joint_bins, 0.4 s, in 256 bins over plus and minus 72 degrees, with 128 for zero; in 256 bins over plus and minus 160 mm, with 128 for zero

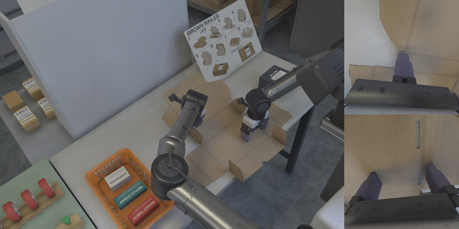R joints 108 34 -120 109 99 -67 69, 494 -149 795, 0 0 -100, 1 -100 0, 94. L joints 99 18 -101 77 85 -75 62, 654 59 866, 30 0 -95, 1 -100 0, 0. Torso joints 148. Base. Camera 16 497 1743, 60 -34 -72, -60 -79 -12

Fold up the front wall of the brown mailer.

128 128 128 128 128 128 128 254 134 136 127 155 128 126 147 4 127 128 128 128
